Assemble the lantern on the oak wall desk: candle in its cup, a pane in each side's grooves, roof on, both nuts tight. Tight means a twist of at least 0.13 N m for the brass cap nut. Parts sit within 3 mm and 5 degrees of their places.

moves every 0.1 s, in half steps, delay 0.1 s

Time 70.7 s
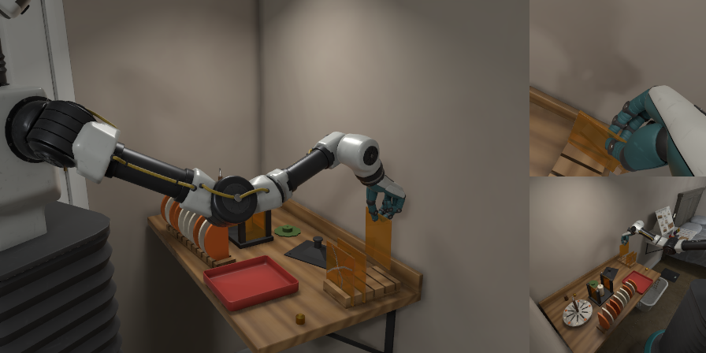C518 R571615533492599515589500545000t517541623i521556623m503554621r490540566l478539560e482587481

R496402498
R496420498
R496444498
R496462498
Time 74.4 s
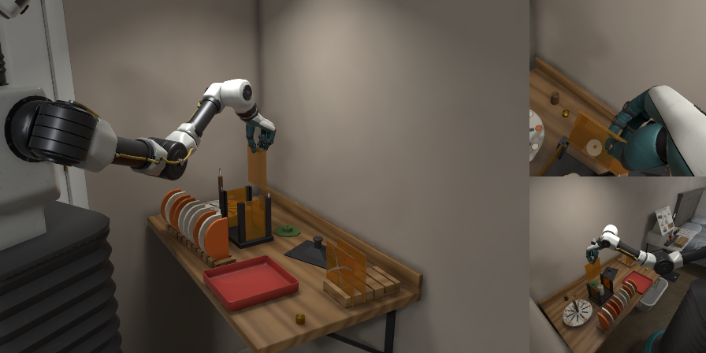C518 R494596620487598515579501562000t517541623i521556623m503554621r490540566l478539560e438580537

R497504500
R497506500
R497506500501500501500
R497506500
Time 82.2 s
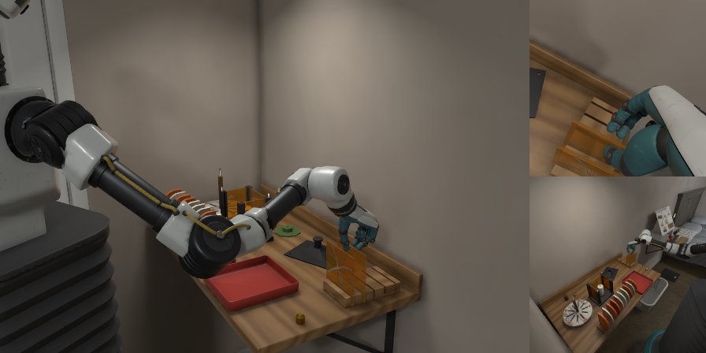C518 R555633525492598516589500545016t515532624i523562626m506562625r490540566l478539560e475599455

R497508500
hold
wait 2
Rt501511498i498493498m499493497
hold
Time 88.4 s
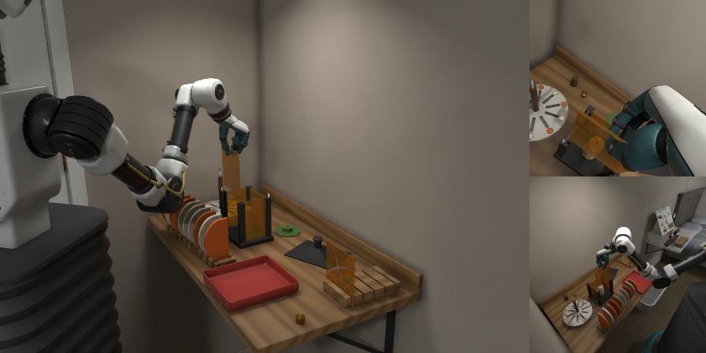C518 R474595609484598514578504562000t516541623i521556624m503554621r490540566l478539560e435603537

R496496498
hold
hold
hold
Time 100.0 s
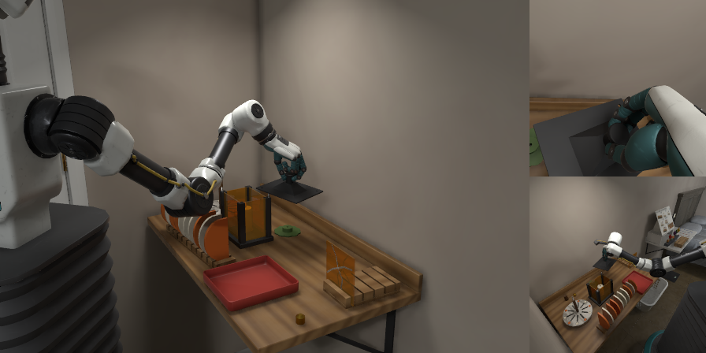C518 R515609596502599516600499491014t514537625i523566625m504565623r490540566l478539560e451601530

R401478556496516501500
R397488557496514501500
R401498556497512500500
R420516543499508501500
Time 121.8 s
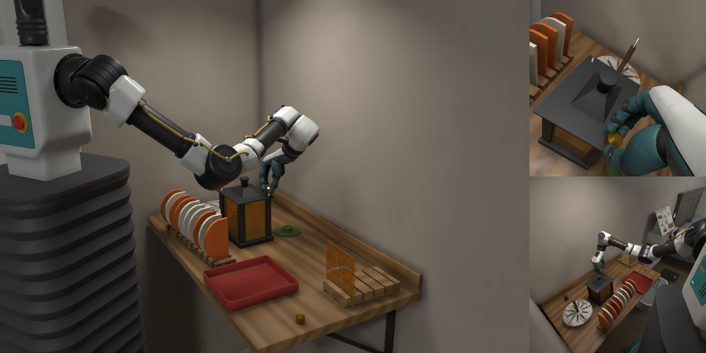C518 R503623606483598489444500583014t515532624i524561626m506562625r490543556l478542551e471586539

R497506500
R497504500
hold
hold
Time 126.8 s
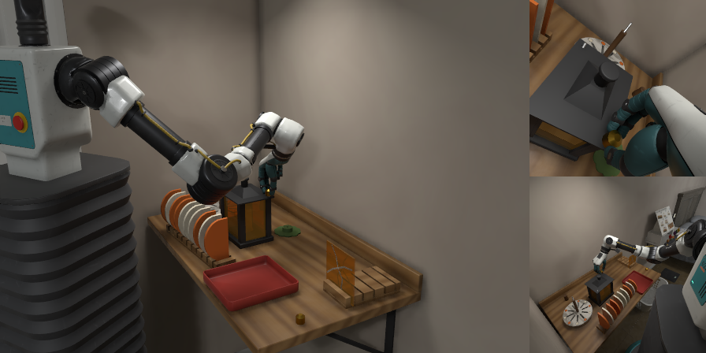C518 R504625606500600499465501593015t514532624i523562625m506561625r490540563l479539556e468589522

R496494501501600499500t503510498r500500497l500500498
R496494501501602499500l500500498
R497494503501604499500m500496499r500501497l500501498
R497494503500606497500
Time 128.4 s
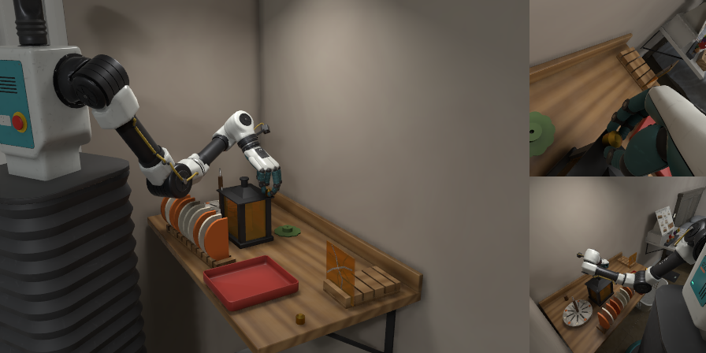C518 R503625607500600500574500433014t514532624i523561625m506560625r490542556l478541552e436602564

R499492501499488499500t503509498i500496499m500497499r500501500l500500499
R499490501499472499500t501503500i500499500m500499500l500500499
R499490501500438500500t500499500i500501500m500501500r500499500l500500501
R500492500501406501500t499497500i500503500m500503500r500499500l500500501
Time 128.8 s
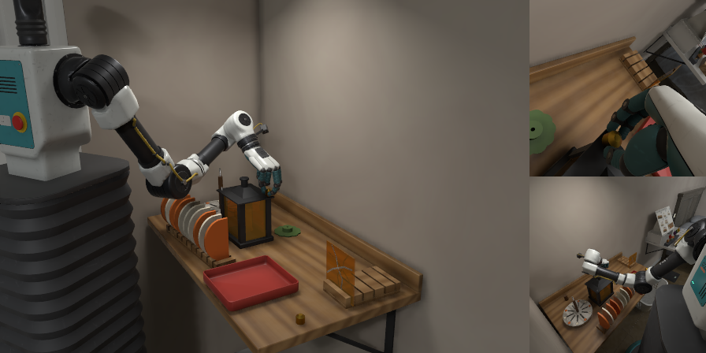C518 R503625606500600499579500439015t514531624i524562625m506560625r490542556l478541551e435603563

R499494499500388500500
R497496497501386499500i500501500
R496496498501386499500m500501500
R497496500500384500500
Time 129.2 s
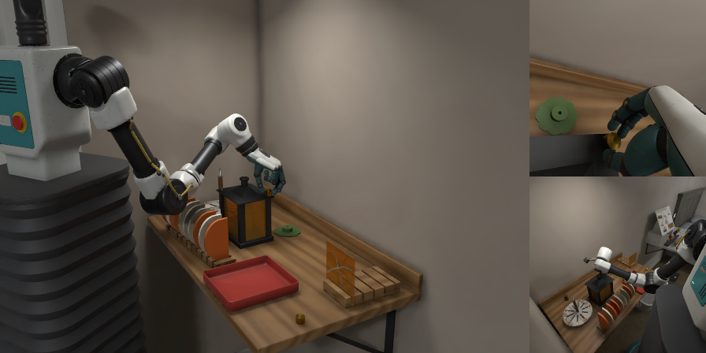C518 R503625607499600499600501508021t514528625i524564625m506563625r490541556l478541552e435609546

R497496500500386500500
R497498500501388501500t501500500i500501500m500501500r500500502l501500501
R496498501501392501500
R497496500501396501500m500502500l501499503
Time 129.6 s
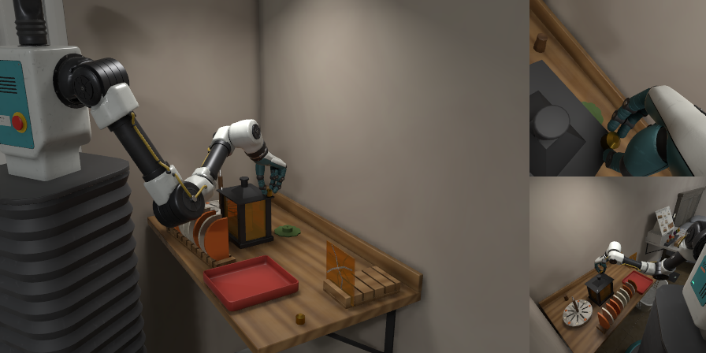C518 R503625606501600499562500578021t514528624i524564625m506564625r490541557l478541552e451603522

R497496500501398501500i500501500r500500502l500499503
R499496501501398501500m501501500r500499506l501498505
R501496501500400503500
R501496501500398503500r500499505
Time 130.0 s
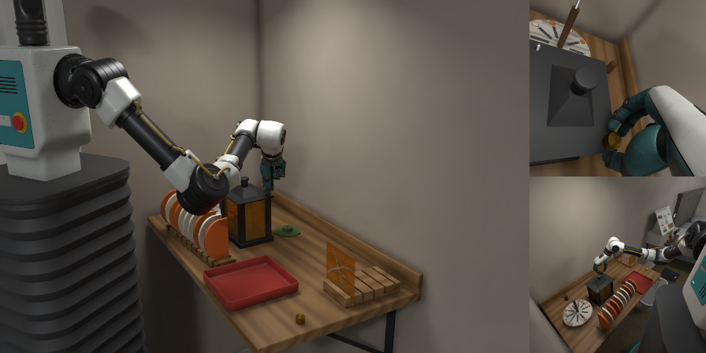C518 R503625606501600499484501599023t514528624i524565625m506566625r490541562l478539557e468590519

R499496501500396503500r500500502l500500502
R497496500500392503500r500500502
R497496500499400501500
R496494501499438501500
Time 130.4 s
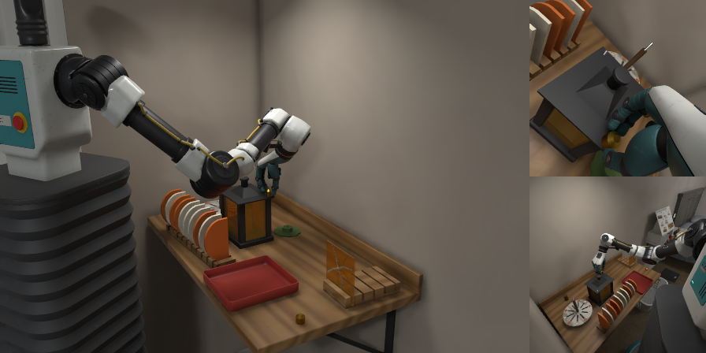C518 R503625606501600500427500568023t514528624i524566625m507566625r490540565l479539559e470588535

hold
hold
R496496496500500500500t501499500
hold
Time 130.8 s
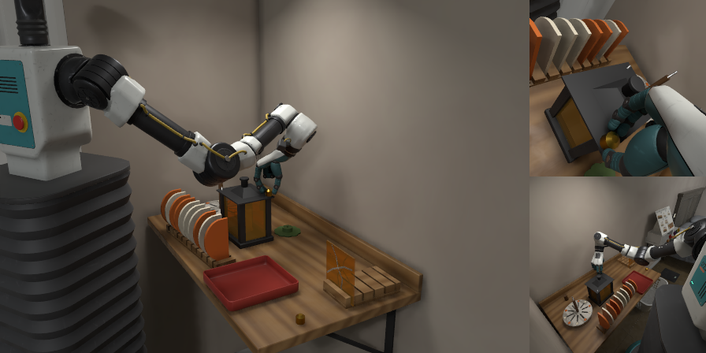C518 R503624607500600500411500546023t514528624i524566625m507566625r490540566l478539560e469586545

Rt500503500i500499500m500498500
R497498500t500505500i500496500m500495500
R497500497t500505500
R497500497500506500500t500500499i500496500m500496500
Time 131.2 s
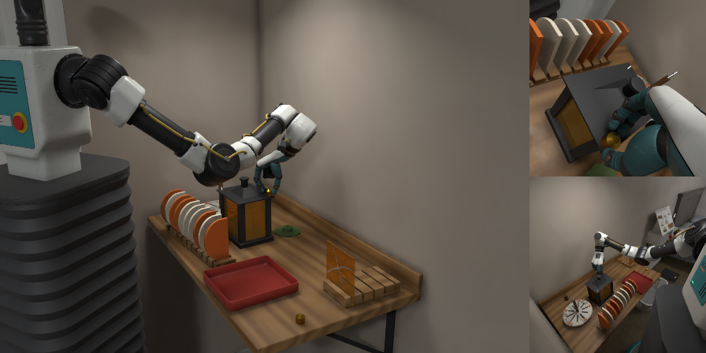C518 R503625607500600500411500546020t515529625i524564625m507564625r490540566l478539560e469586545

R496498498500516500500t500503499i500501500m500499500
R496498498500544500500t501507498i500499500m500498499r500500499l501500499
R497498497499576499500t501512497i499497499m499496498r500500497l501500497
R497496497500596500500t502513497i499496499m499495498
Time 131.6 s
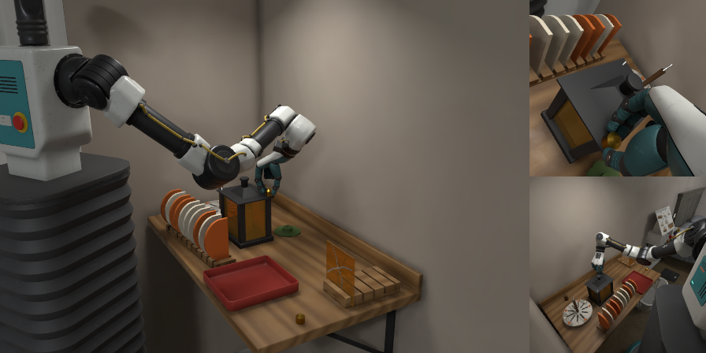C518 R503625607500600500424500564016t514531624i524562625m507562625r490540566l479539559e470588534

R496494498501602499500i499496499r500500497l501500497
R494494500501602499500m500495498r500500497l501500497
R494496500503600500500t502509497i499494498
R496496501503600500500r500500497l500500498
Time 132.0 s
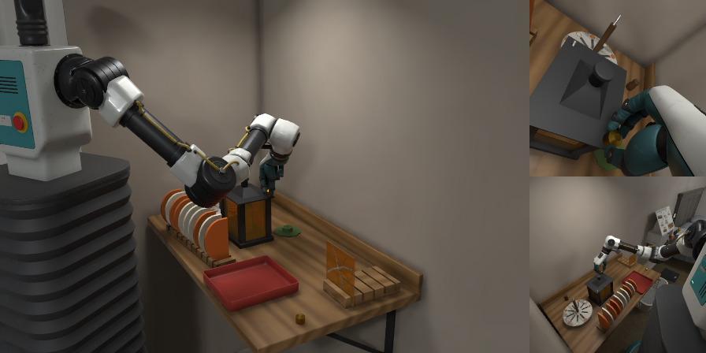C518 R503625606500600499476501597014t514533624i524563625m506562625r490540562l479539556e468590519

R494496503501600499500r500501497l500500498
R497494503501602499500
R497494503500604500500
R497494503499604499500t503510498r500501498l500501499
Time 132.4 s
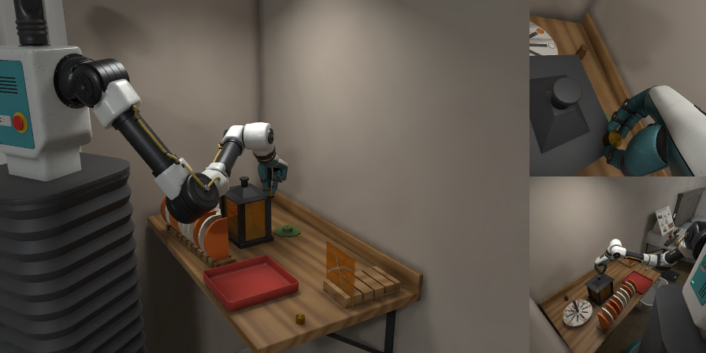C518 R503625606499600500546500589014t514533624i524562625m506561625r490541559l479539553e456599517

R499494501499604499500
R499494501499604499500
R499494501499604499500r499501499l500501499
R499494501497604497500
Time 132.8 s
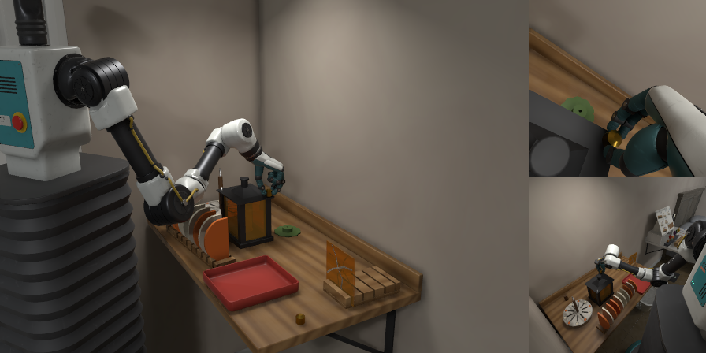C518 R503625606499600501594501535014t515532624i524562625m506561625r490541557l479540552e439609536

R499494501496606498500
R499494501497604500500
R500494500499604499500
R499494499499578499500
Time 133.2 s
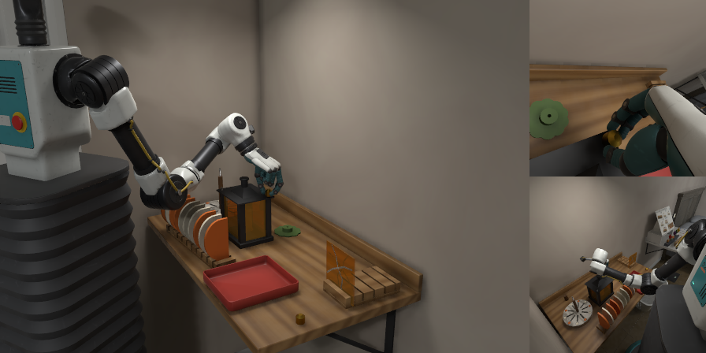C518 R503625606499600501589501454014t515532624i524562625m506560625r490542556l478541551e435604561

R499492499499538499500
hold
hold
Ri499496499r500501499l500501500
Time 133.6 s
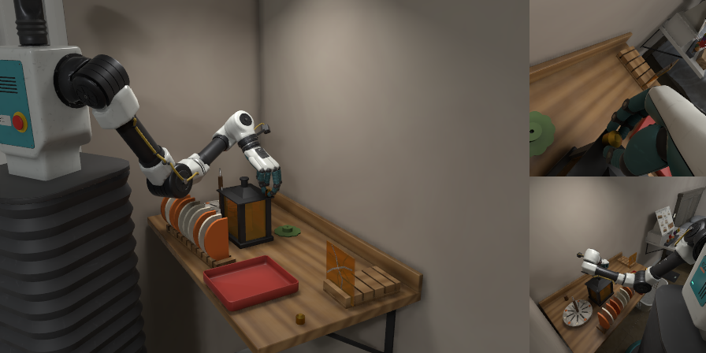C518 R503625606500600500574501433014t515532625i523562625m506560625r490542556l478541551e436602564

R499492499499490499500t501505498i500498499m500498499
R499490499500474500500t500499500i500501500m500501500r500499500l500499500
R499490499500438500500t500498500i500502500m500503500r500499500l500499500
R499492499500406500500t499497500i500504500m500504500
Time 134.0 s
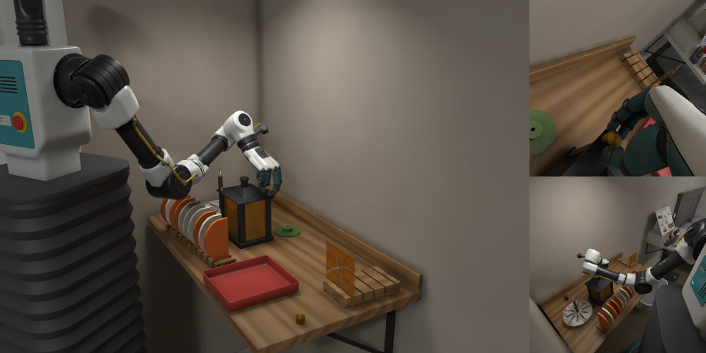C518 R503625606499600500580500439016t515531624i524562625m506560625r490543556l478542551e435603563

R496496498500388500500i500503500
R497496500500386500500i500501500
R497496500501384499500t500499500m500501500r500499502l501500501
R497496500501384499500m500501500r500499504l502498503
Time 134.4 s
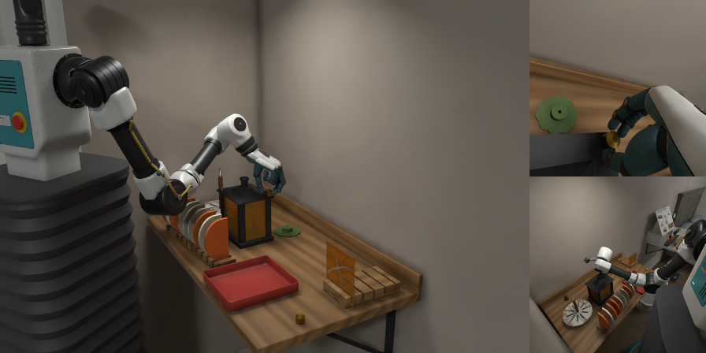C518 R503625606499600499600501508022t515528625i524566625m506564625r490542556l478541551e435609546

R497496500500386500500m500501500r500499507l501499505
R496496501501388501500i500501501
R496498501501390501500r500500504l500500502
R497498500501394501500m500501500r500500502l500500502
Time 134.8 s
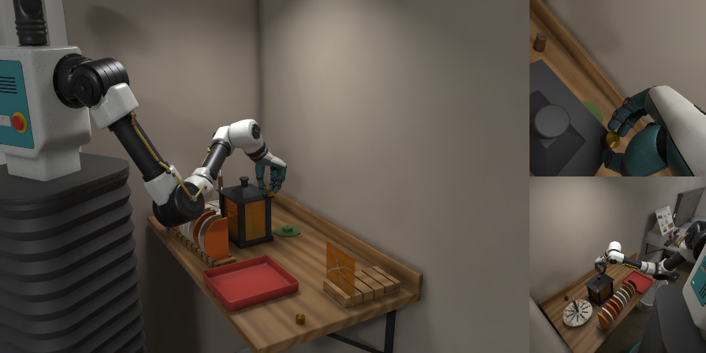C518 R503624606501600499562501578023t515527625i524565625m506565625r490540562l479539556e451603522

R499496501501398501500r500500502
R499496501503400503500r500500502l500500502
R499496501500400503500
R500496500500398503500l501500502
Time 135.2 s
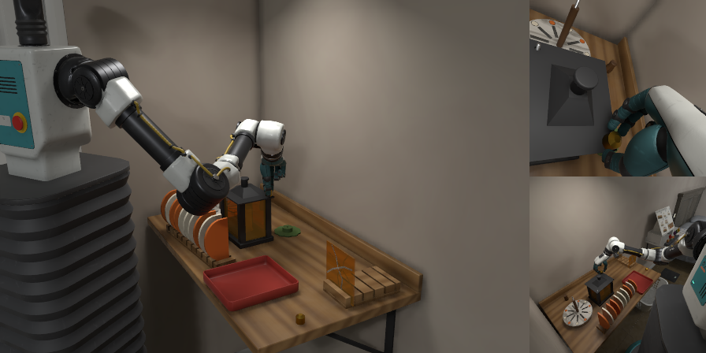C518 R503625606501600499484501599024t515527625i524566626m506566625r490540565l478539558e468590519

R499494501501396501500
R499496501501390501500
R497496503499400501500
R496494501499438501500
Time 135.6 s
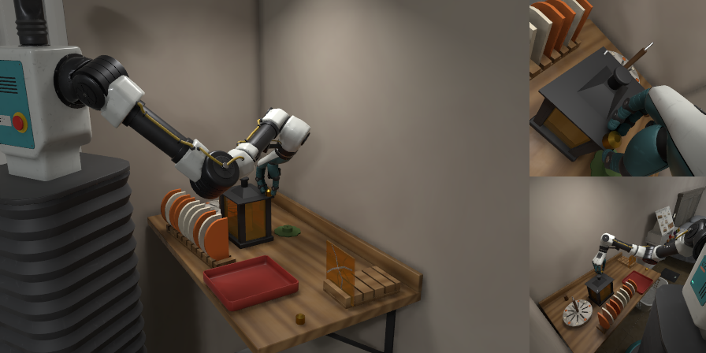C518 R504625606501600500427501568024t515527625i524566626m506566625r490540566l479539560e470588534

R494494500499478501500
hold
hold
hold
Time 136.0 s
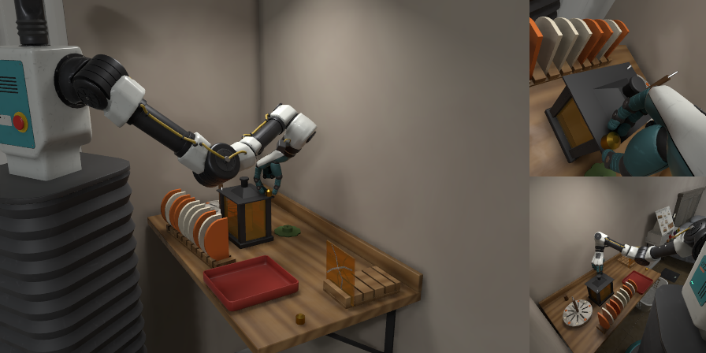C518 R503625606500600500411500546024t515527625i524566626m506566625r490540566l479539560e469586545

hold
R497498500t500506500i500493500m500496501
R497500500
R497500500500508500500m500495500
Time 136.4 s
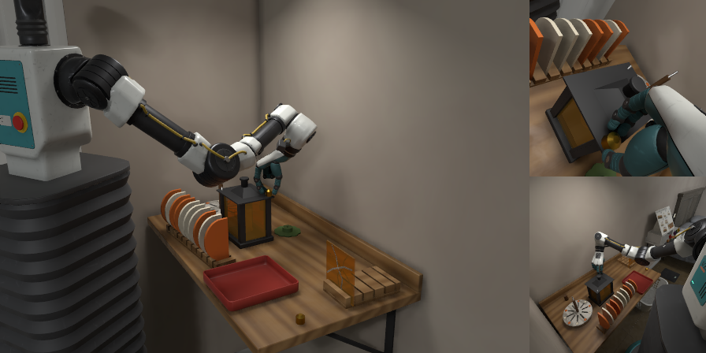C518 R503625607500600500411500546022t515528625i524565626m506566625r490540566l479539560e469586545

R497498500500522500500i500497499m500499499
R497496500500554500500t501508497i499496498m500498498r500500499l500500499
R499496499500584500500t502512496i499495498m500497498r500500497l500500497
R497496497500600500500i499494498
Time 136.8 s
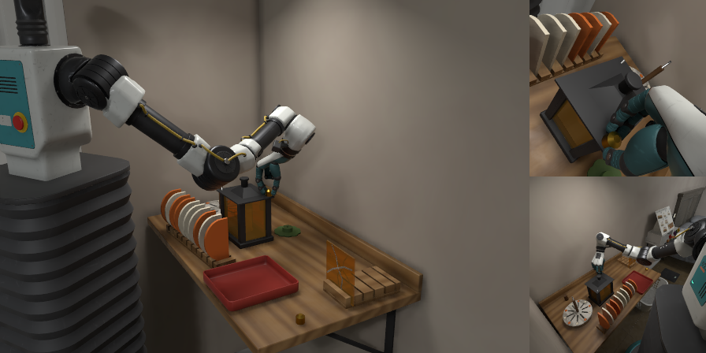C518 R503625607500600500421501562016t514531625i524561626m506562625r490540566l479539559e469587539

R496494498501602499500t502511497i499493498m500497499r500500497l501500497
R494494500501600499500m500496499r500500497l501501498
R496496501501600499500l501501498
R496496501501598499500r500500497l500500498
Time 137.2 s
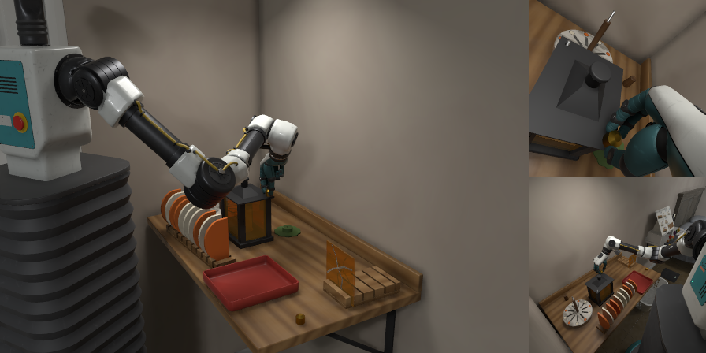C518 R503625606500600499482501598014t513532624i524561626m506562625r490540562l479540556e467590518

R496494501501602499500
R497494503501604499500t504510497r500501497l500500498
R497494503499602499500
R499494501499602499500
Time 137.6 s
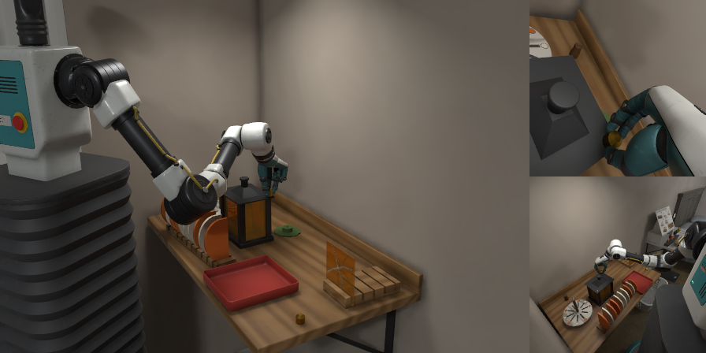C518 R503625606499600500552500586014t513532624i524561626m506562625r490540559l479540553e455600518

R499494501499604499500t504511497r500501498l500501498
R499494501499604499500
R499494501497604500500
R499494501497604500500t504511497r499501499l500501500
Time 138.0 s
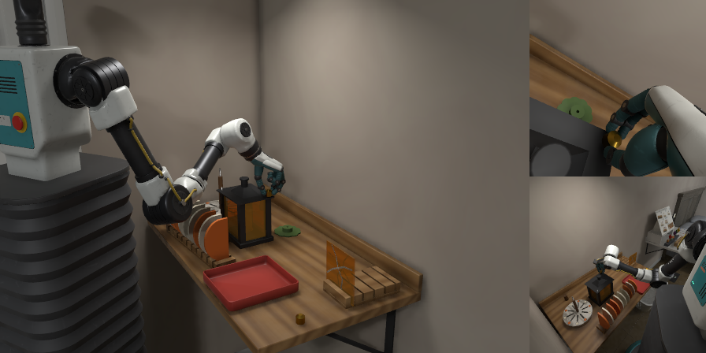C518 R503625606499600501596500529014t514532624i524561626m506561625r490542557l478541551e438609538

R499494501497604500500
R499494501497604500500
R499494501497600500500
R499494501496566498500
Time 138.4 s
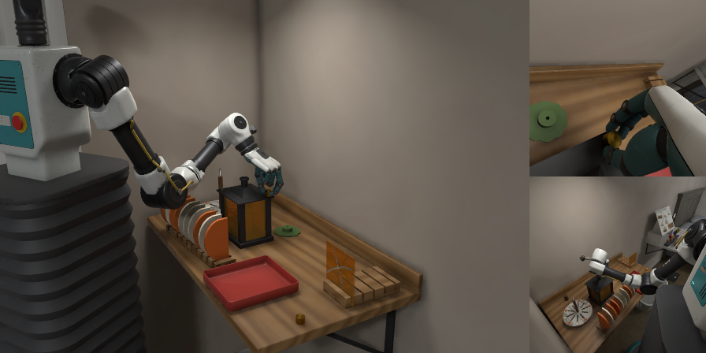C518 R503625606499600502590501457014t515531624i524560626m506561625r490542556l478542551e434606558

R497492500497528500500
hold
hold
R497492500499490501500t503509498i498495498m500498499r500501500
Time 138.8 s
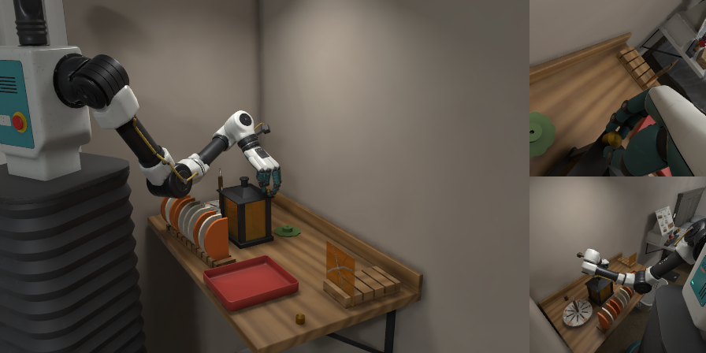C518 R503625606500600501574500433014t515531624i524560626m506561625r489542556l478542551e436602564

R499490501497472500500t501504499i499498499m500499499
R499490501500438500500t500499500i500501500m500501500r500499500
R497492500500406500500t500497500i501503500m500503500r500499500
R497494497500388500500t500497500i501504500m500503500
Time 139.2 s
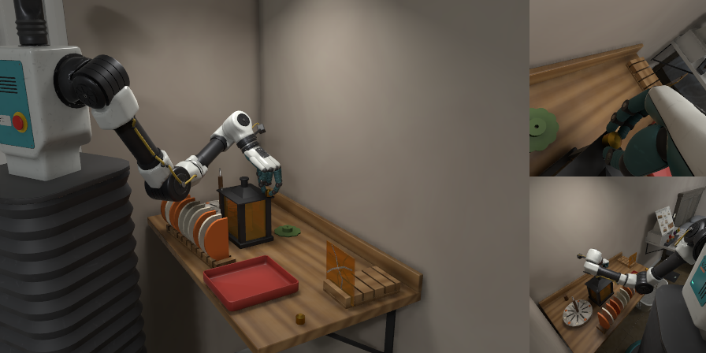C518 R503625607500600500587500450016t515530624i524561625m506562625r490543556l478542551e434604560

R497496497500386500500i500503500
R496498498500386500500m500501500
R497498500500386500500i500502500r500499502l500499501
R497498500501390501500i500502500m500501500r500499506l501498505
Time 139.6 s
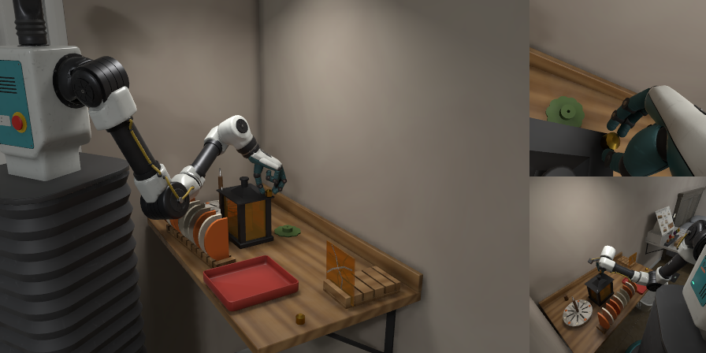C518 R503624606500600499596500529022t515527624i524565626m506565625r490542556l478542551e438609540

R497498500501392501500l500499503
R494498500501394501500i499500500l501499505
R497498500501398501500m500501501r500500502l501499504
R497496500500398503500r500500502
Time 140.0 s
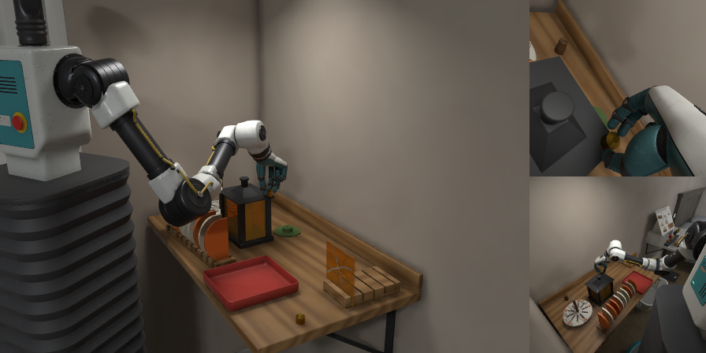C518 R503625606501600499547500588024t515527624i524567626m506566625r490541562l478540555e455600518

R500496500500400503500r500500502l500500502
R500496500501400501500r500500502l500500501
R500498500501398501500r500500502
R500496500500396503500
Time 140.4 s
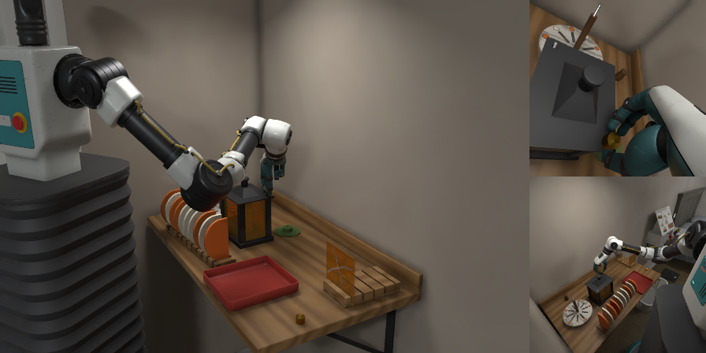C518 R503625606501600499477501597024t515527624i523566626m506566626r490541564l478539559e468590518

R499496501500390503500
R497496503499396501500
R496496501499436501500
R494494500497476503500
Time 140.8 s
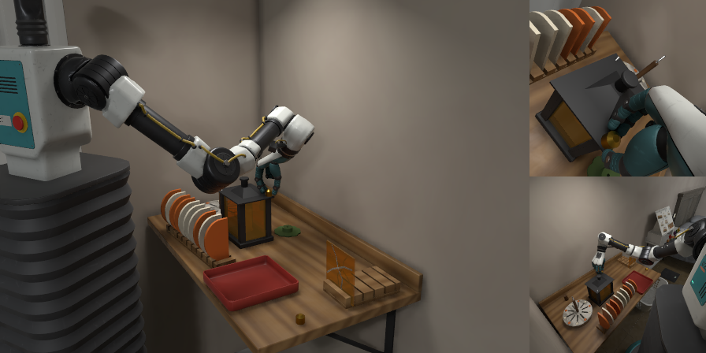C518 R504625607501600501417500555024t515527624i523566626m506566626r490541566l479539559e470587541

hold
R496496496
hold
hold
